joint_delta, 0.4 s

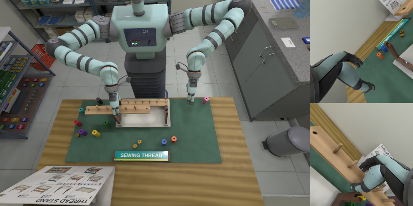R joints 97 52 -83 105 90 -87 105, 525 -94 264, 0 -2 -100, 100 1 0, 43, tips 13 11 105, 18 66 105, 4 67 105. L joints 125 86 -124 126 84 -56 88, 454 269 268, 0 0 -100, -100 0 0, 61, tips 13 -3 105, 18 -76 105, 4 -76 105. Torso joints 329. Base. Camera 841 132 913, -47 -6 -88, -2 100 -5

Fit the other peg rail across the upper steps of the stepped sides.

R557385472532530429674485t501521496i500486498m500493499 L499499500500499501500501t500501500i500500500m500500500 B500500500
